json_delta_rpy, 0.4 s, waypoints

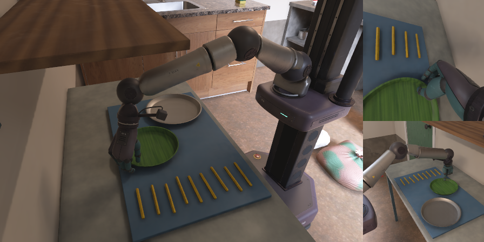R 741 49 31, -19 -18 -97, 70 66 -26, 11, tips 15 28 125, 15 65 125, 6 44 74, -10 40 66, -21 39 60. Base. Camera 842 590 586, -36 -73 -59, -90 44 -1

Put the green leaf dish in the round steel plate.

{"arm": {"position": {"x": -0.6, "y": -0.9, "z": 2.3}, "rotation": {"roll": 0.1, "pitch": 0.5, "yaw": 0.0}, "grip": 0.00, "thumb": {"thumb_x": 0.1, "thumb_y": 9.1, "thumb_z": -0.4}, "index": {"index_x": 1.0, "index_y": -6.9, "index_z": 0.2}, "middle": {"middle_x": -0.1, "middle_y": -0.1, "middle_z": 0.0}, "ring": {"ring_x": 0.0, "ring_y": 0.0, "ring_z": -0.2}, "little": {"little_x": 0.3, "little_y": 0.0, "little_z": 0.1}}, "base": {"forward": 0.0, "left": 0.2, "turn_left": 0.0}}
